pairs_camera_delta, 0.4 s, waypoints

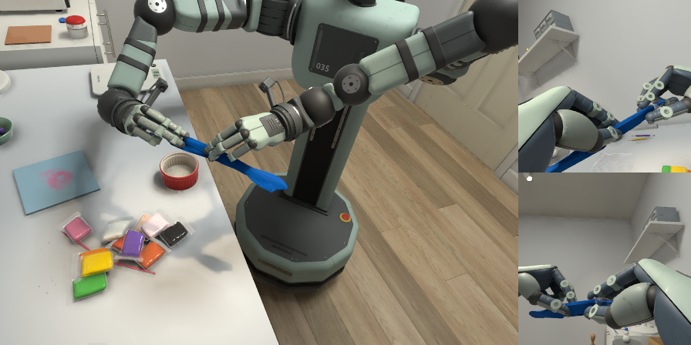R -127 -55 555, 85 52 -11, -7 -9 -99, 4, tips 12 26 106, 21 42 106, 6 43 106, -8 34 53. L -74 -32 551, -84 50 21, 21 -5 98, 0, tips 14 -34 104, 19 -42 105, 5 -40 106, -8 -36 47. Camera 623, 11 -70 -70

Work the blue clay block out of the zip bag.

R: position x=-5 y=-4 z=-1 rotation rx=-0.3 ry=+0.1 rz=+0.1 grip=-4 thumb thumb_x=+0 thumb_y=+7 thumb_z=-1 index index_x=-2 index_y=-3 index_z=-1 middle middle_x=-1 middle_y=-2 middle_z=-1 ring ring_x=+0 ring_y=+0 ring_z=+0 | L: position x=+2 y=+2 z=+1 rotation rx=-0.1 ry=+0.2 rz=-0.3 thumb thumb_x=+2 thumb_y=-25 thumb_z=-13 index index_x=-3 index_y=+12 index_z=-6 middle middle_x=-2 middle_y=+13 middle_z=-8 ring ring_x=+0 ring_y=+0 ring_z=+0
